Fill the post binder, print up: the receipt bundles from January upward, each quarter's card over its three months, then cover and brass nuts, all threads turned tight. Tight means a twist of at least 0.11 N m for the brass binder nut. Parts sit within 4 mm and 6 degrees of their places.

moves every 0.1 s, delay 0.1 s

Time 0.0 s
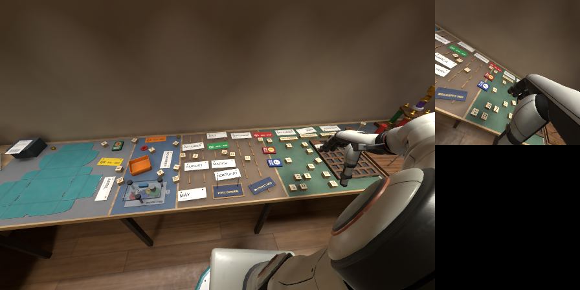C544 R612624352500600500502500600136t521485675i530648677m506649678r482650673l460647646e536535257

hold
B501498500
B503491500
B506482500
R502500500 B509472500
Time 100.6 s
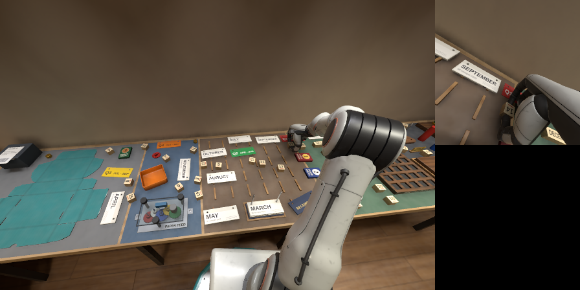C544 R606670422500600500503500600013t524542654i525589656m509563590r486560580l469559573e566555309

R485500498
R488501498500501500500t501503500i501497499m500501500
R493500499t500501500i500499500m500501500
R497500499500500500500t500499500i500501500m500499500
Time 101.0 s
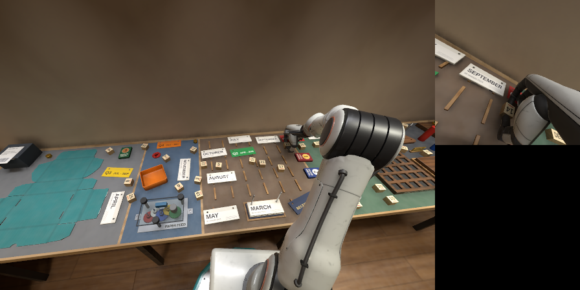C544 R601670422500600500504500600014t524542655i525590657m509564589r486560580l469559573e564554308

Ri500501500m500499500
Rt500498500i500502500
Rt500497500i500503500
Rt499494500i499506500m500500502r500499502l500499502
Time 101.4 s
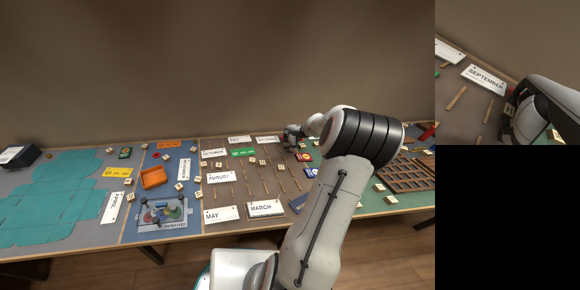C544 R601670422500600500504500600016t524540655i525592657m509563590r486560580l469559573e564554308

Rt499496500m500499508r500496504l500500504
Rm500499508r500498508l501497507
Rm500500509r500499506l500499504
Rm500500508r500500504l501497505
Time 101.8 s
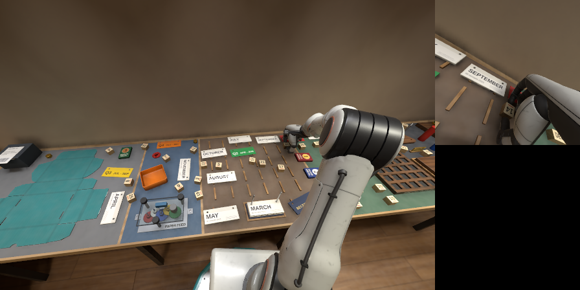C544 R601670422500600500504500600023t523536655i524597657m509562598r486557587l469557579e564554308

Rm500500507r500500503l501498504
Rr500500503l501498504
R499497499r500500503l501500503
R499495499r500500503
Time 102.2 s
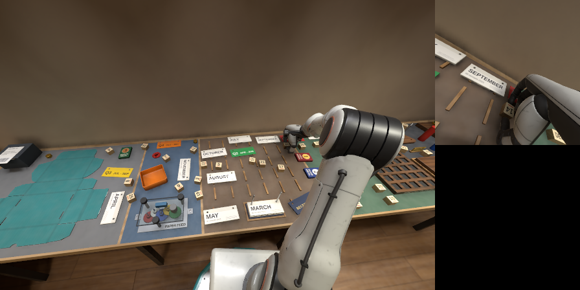C544 R601670422500600500504500600023t523536655i524597657m509562605r486557591l470555583e564554308

R500491499r500500503
R500486500t500498500i500502500
R500480500t500497500i500503499
R500478499t500498500
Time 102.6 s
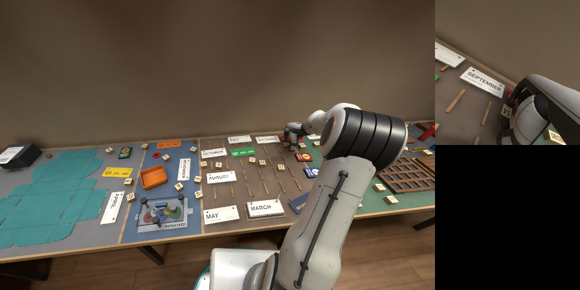C544 R601665422500600500504500600025t523534655i524599657m509562605r486557594l470555584e563552306

R500479499t499496503i499504503
R500481499
R499489499
Rt500499501
